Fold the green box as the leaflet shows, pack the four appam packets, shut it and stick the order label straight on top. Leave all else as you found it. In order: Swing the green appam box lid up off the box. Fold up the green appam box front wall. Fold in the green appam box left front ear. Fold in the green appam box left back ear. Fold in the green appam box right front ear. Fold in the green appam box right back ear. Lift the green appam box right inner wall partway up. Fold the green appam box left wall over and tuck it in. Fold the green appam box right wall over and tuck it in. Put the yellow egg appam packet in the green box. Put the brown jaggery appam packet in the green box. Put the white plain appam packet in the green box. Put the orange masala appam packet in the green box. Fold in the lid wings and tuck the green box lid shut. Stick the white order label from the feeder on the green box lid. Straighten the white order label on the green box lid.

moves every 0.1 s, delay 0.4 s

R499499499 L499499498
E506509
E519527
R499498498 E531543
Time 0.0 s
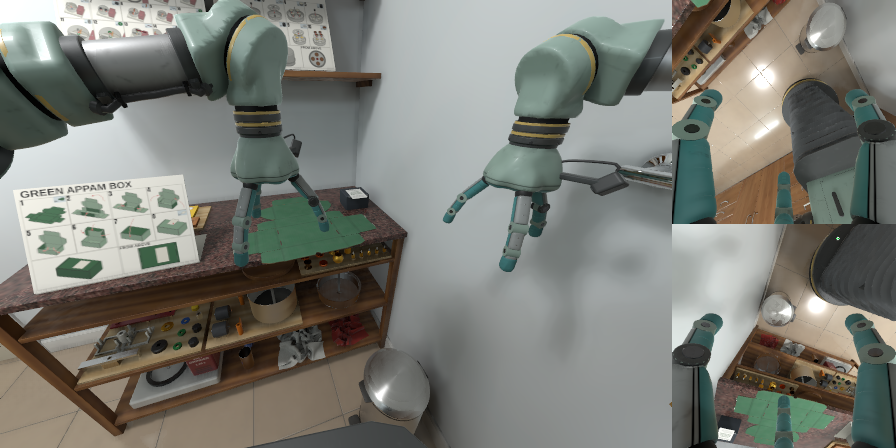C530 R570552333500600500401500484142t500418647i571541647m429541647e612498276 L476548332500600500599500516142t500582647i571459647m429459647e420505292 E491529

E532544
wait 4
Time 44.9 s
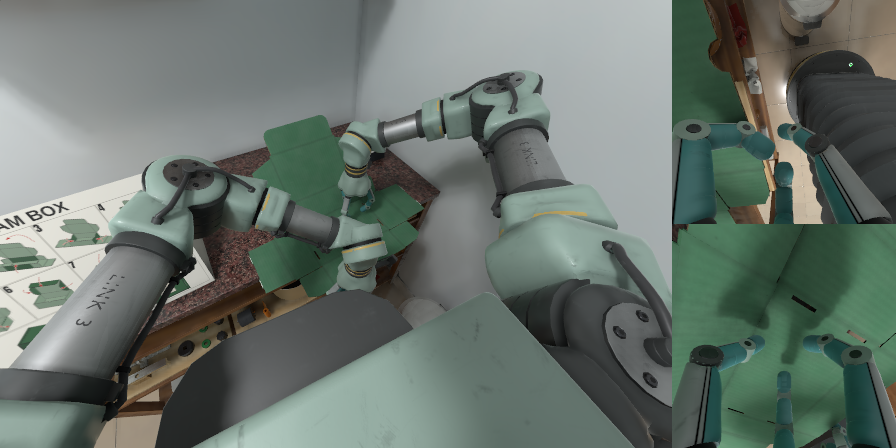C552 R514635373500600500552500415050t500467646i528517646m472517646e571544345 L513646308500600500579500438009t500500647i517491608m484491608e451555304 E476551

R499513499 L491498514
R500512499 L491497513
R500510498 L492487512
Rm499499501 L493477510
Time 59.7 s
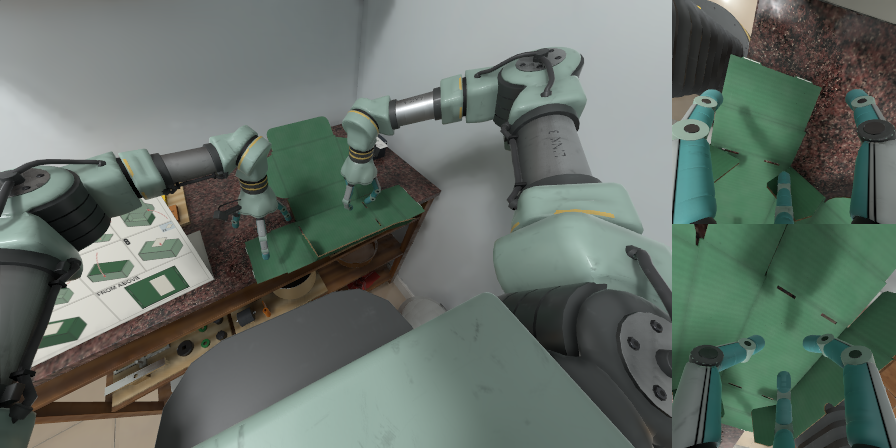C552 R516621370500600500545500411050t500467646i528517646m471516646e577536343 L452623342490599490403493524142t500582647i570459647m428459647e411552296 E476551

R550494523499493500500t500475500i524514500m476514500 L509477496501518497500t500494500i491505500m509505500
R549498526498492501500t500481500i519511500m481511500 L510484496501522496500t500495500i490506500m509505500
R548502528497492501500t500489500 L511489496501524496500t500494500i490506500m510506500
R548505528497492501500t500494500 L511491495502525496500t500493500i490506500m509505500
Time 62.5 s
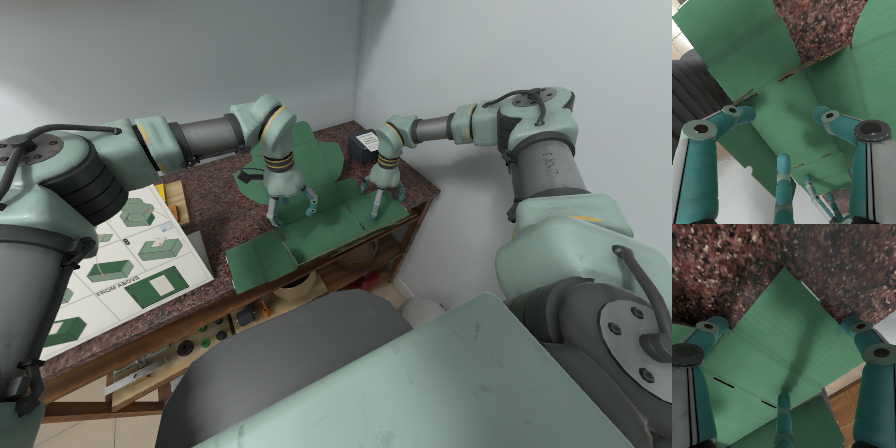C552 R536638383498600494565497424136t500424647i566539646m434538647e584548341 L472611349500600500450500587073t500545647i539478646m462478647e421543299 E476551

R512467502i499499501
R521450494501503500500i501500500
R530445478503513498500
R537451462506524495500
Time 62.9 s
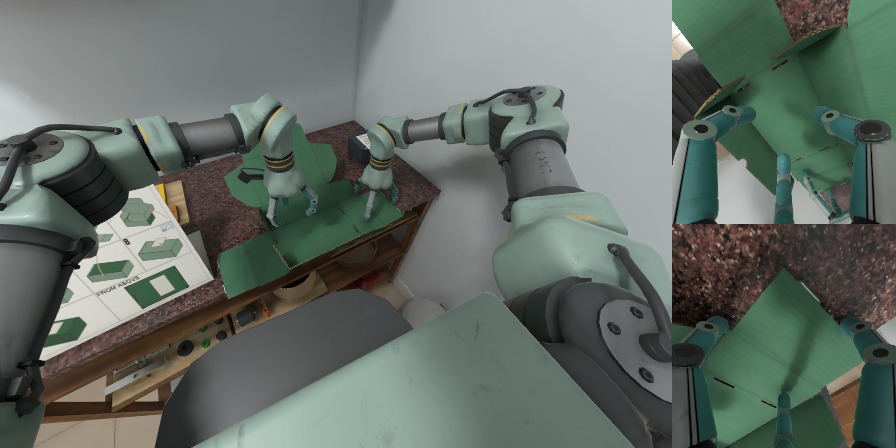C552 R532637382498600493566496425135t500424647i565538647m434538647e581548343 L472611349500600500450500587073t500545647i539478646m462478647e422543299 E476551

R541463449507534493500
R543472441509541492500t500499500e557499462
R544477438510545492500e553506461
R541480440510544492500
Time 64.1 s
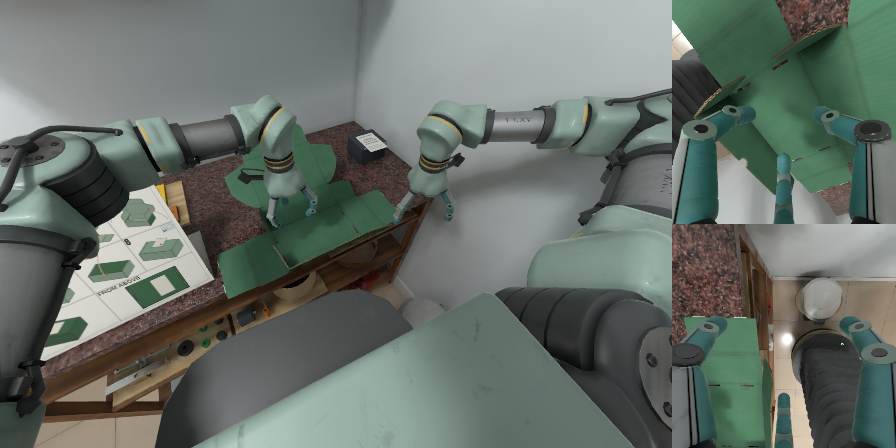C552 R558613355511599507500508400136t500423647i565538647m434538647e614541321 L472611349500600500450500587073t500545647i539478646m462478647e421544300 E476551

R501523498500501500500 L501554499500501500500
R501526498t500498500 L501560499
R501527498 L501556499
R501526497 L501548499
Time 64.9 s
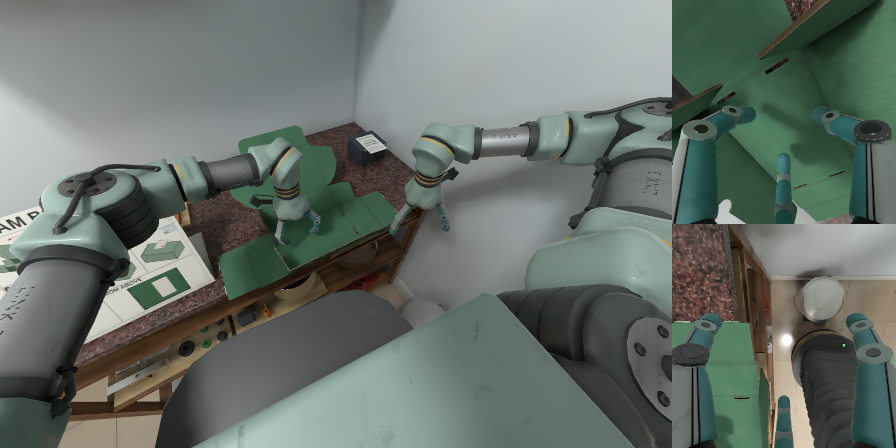C552 R559624354512599507499507400142t500418646i572541647m429541647e613544322 L472633349500600500451500587073t500545647i539478646m462477647e423557300 E476551

R478509530 Lm499500501
R474500535
R471491534e467493524 Li499499502m498500501
R468487529e466490523
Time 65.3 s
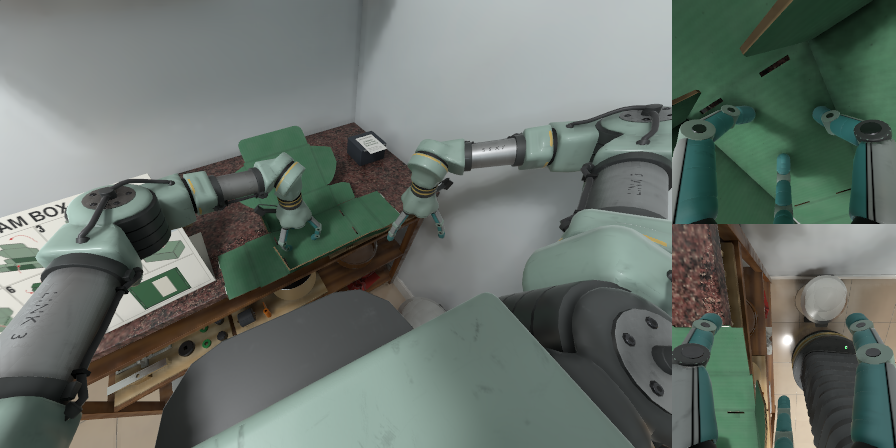C552 R558632356512599507499507400142t500418647i572541647m429541647e611547324 L473640350500600500451500587074t500545647i539478646m462477646e424563301 E476551

R463485520m499500500
R459486511 Li499500502m497501502
R456490500
R457494490m497500499 Li499500502
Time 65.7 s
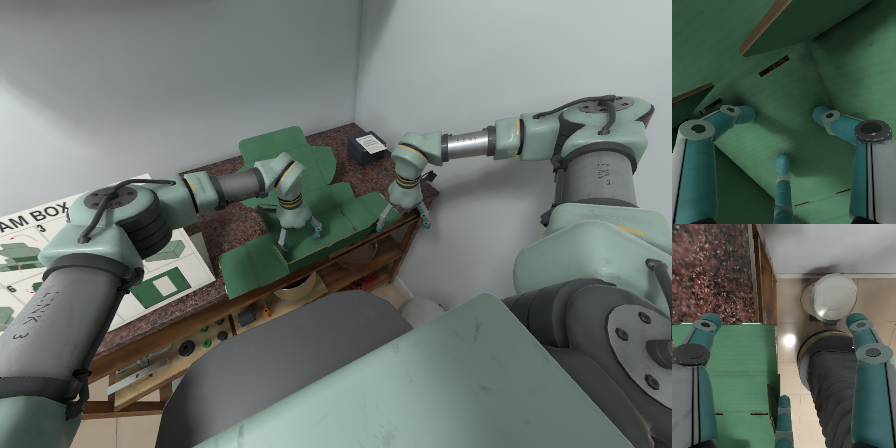C552 R550633366512599507499507400142t500418647i572541647m430541647e602547332 L473640350500600500451500587074t500545646i539477646m462477646e425563301 E476551

R461498480
R466502472m496500498
R474506465 Lm496501502
R482509462
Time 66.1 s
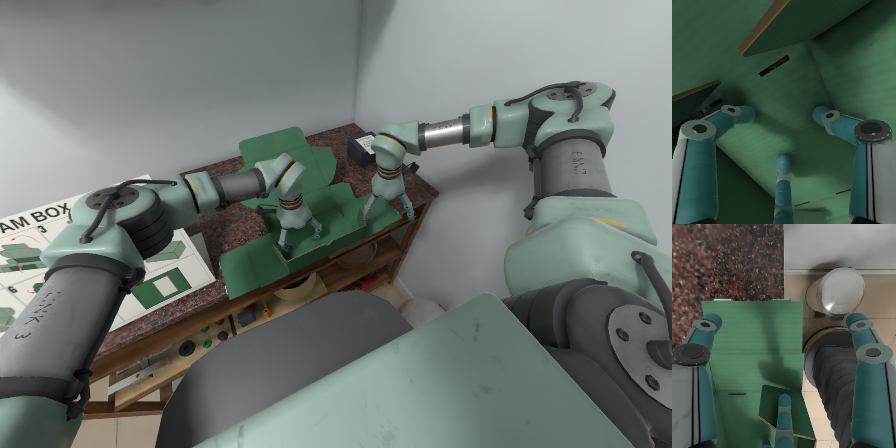C552 R538630370512599507499507400142t500418647i572541647m431541648e592545338 L473640350500600500451500587073t500545646i539478646m462477646e425564301 E476551

R490507470m497502498
Rm498503498 Li499499502
Lm495501502
R501499500
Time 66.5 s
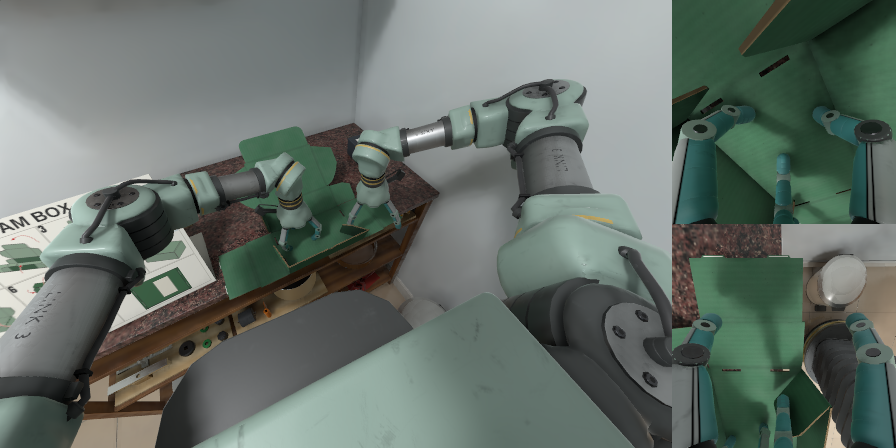C552 R528631361512599507499507400142t500418647i572541647m429539647e584545342 L473640350500600500451500587073t500545646i539478646m462477646e426564301 E476551

R507495518m500502500 Li499499502
R517490537
R530490549500501500500m501501501
R540493552500503499500m502500501 Lt500499501m494501502
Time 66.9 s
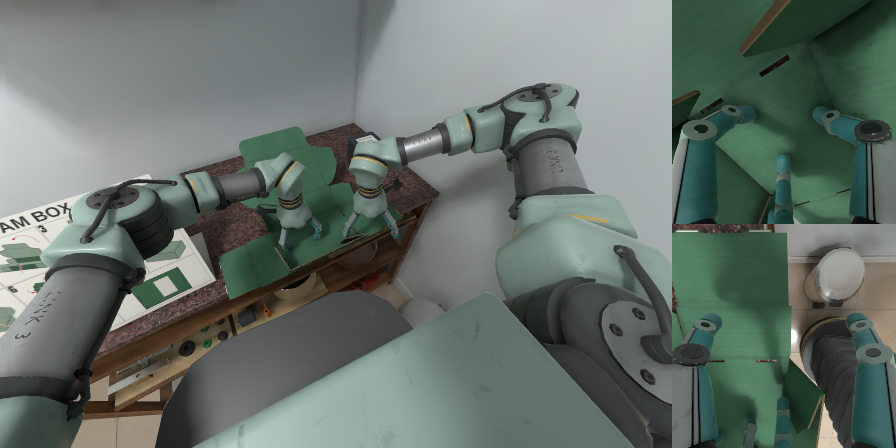C552 R527632356512599507499507400142t500418647i572541647m427541645e583547343 L473640350500600499451501587073t500545647i539478646m462478646e426564301 E476551

R539500555500508499500m502499501e508499496
R533506559501513498500
R522509563501518498500
R512509564502520498500 Lt500499499m493500501
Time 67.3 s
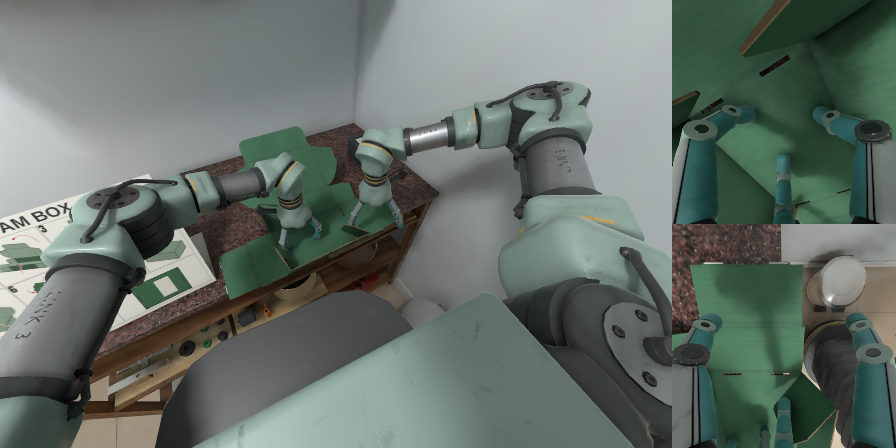C552 R532630366512599507499507400142t500418647i572541647m427542645e586545341 L473640350500600499451501587073t500545647i539478647m462478647e426564301 E476551

R501509564501519498500
R491508562501515499500 Li500498501
R483508557501510501500 L499512498t500501500
R479507550 Lt500501500
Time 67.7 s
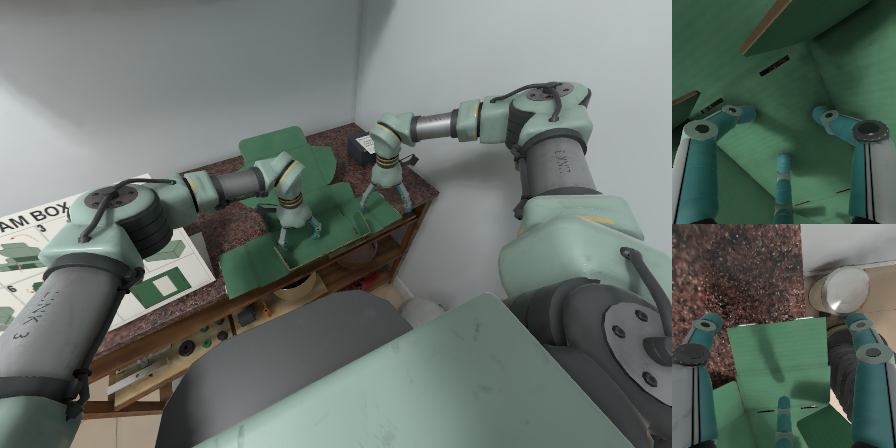C552 R542631384514599505485507401142t500418647i572541647m429542646e586546341 L473640350500600500451500587073t500545647i539478647m462478647e425563301 E476551

R477506541501502502500
R475505522500501503500 Lm493500501
R474503501 Lm492500502
R480499483
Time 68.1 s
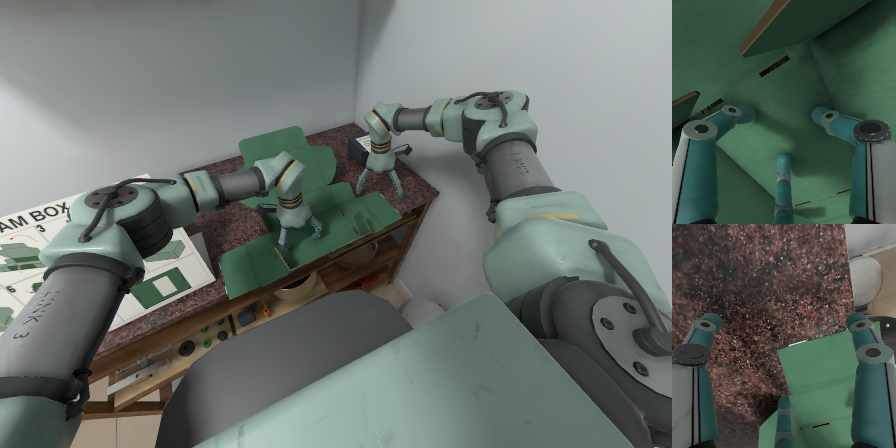C552 R540634403515599502469507405142t500418647i572541647m429541646e571551347 L473640350500600499451501587073t500544646i539478647m462478646e426563301 E476551

R489494472
R498488467501502500500 Lt500502501
R503484465500503499500
R503482465
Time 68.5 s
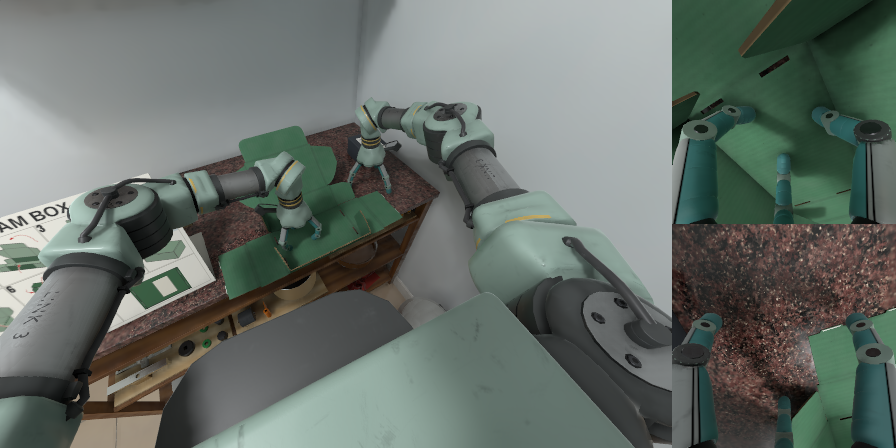C552 R533636410513599502468506406142t500418647i572541647m429541646e556557349 L473640350500600499452501587073t500544646i539478646m462477646e426563301 E476551

R501480466 Lt500502500
R496480467m500502500 Lm491500502
R491481469500500500500
R484484470m500502500 Lm491500501
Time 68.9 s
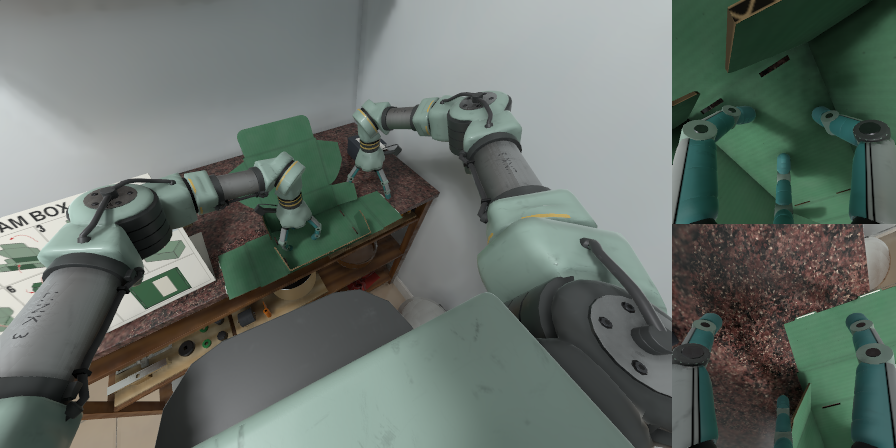C552 R532633401513599503466507406142t500418647i572541647m429540647e565552348 L473640350500600500451500587073t500544647i539478646m462478647e425563301 E476551

R478487473m500502500
R472493476 Li501498502
R468498480
R466504485m499503499
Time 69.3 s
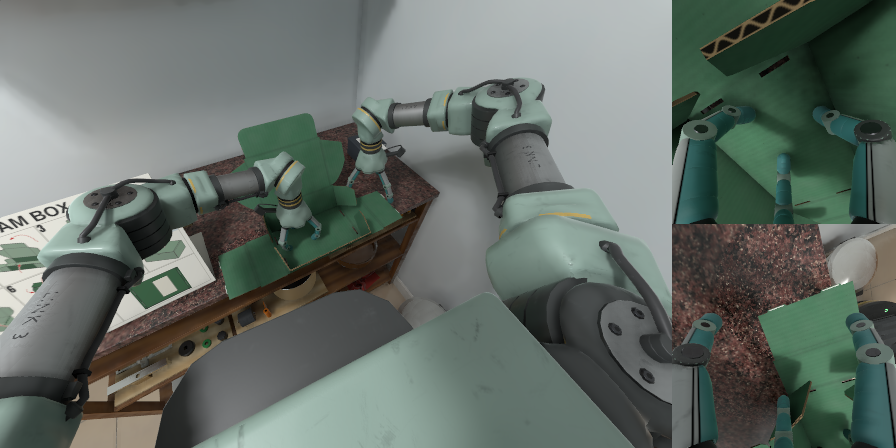C552 R530627391513599503465507407142t500418647i572541647m429540647e573546346 L473640350500600500452501587073t500545647i539478646m462478647e425563301 E476551

R465509489 Lm490500502
R467515495m498503498
R469518499m497502498
R478515501
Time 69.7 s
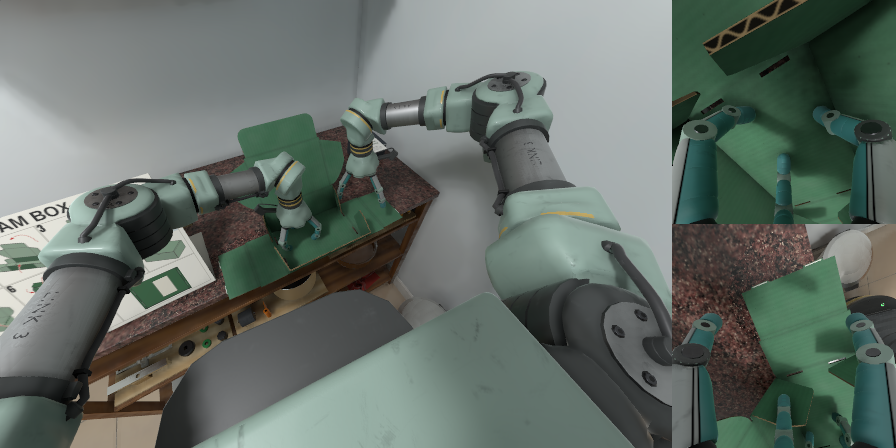C552 R522625384513599503465507407142t500418647i572541647m430540648e571544346 L473640350500600499452501587074t500545647i539478646m462478646e425563301 E476551

hold
Rm498500499
R500499500
R511492500m498499499 Lt500500501i502497501
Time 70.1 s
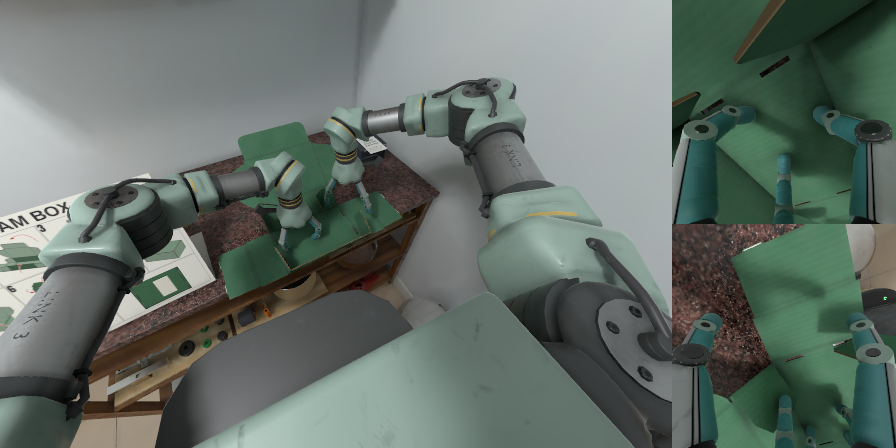C552 R512630382514599502465507407142t500418647i572541647m430542647e563547348 L473640350500600499452501587074t500546647i538478647m461478647e426563301 E476551

R523484500 Lt500499500
R534481503 Li502497502
R540483507m499499500 Lm490500501
R542488512m500499501 Li503498502
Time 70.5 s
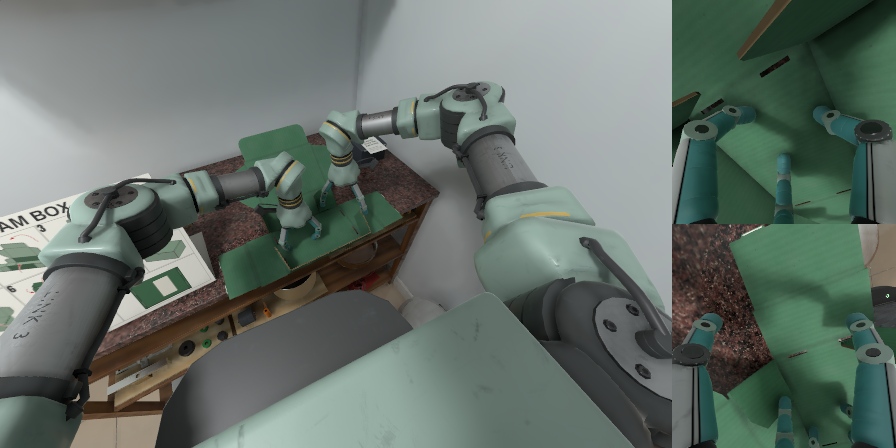C552 R511631382513599502465507407142t500418647i572541647m429543646e560548349 L473640350500600499452501587074t500546647i538478647m461478647e426563301 E476551

R540493516m501499501
R529497513
hold
R506499503
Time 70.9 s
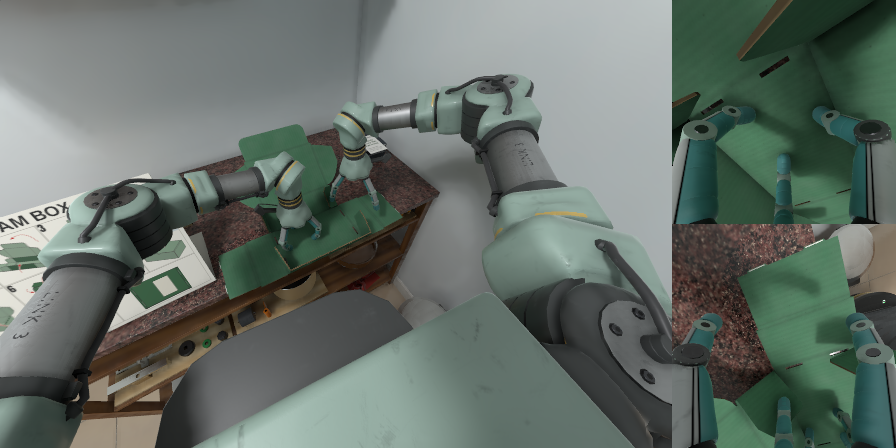C552 R520626383513599503465507407142t500418647i572541647m427542645e568545347 L473640350500600499452501587073t500545647i538477646m461477647e426563301 E476551

hold
Li504497502m489500502
hold
hold
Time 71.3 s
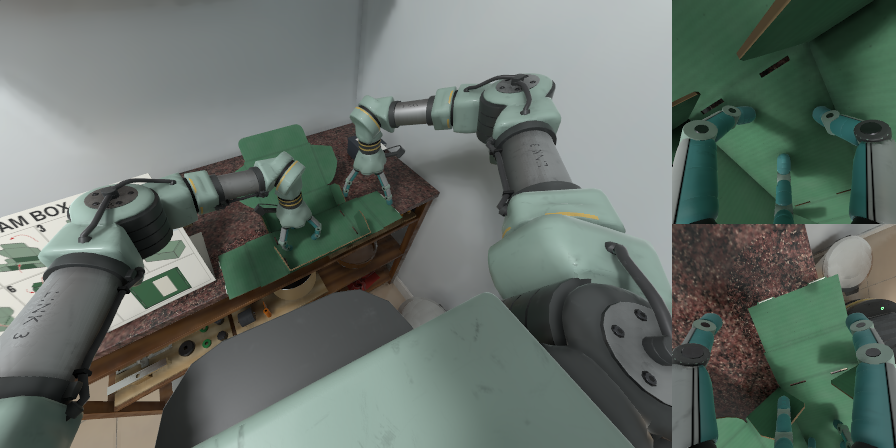C552 R529625387513599502465507407142t500418647i572541647m428541646e575544345 L473640350500600499451501587073t500545647i538478647m461477646e425563301 E476551

hold
R499499500
R499500501
Lm489500501
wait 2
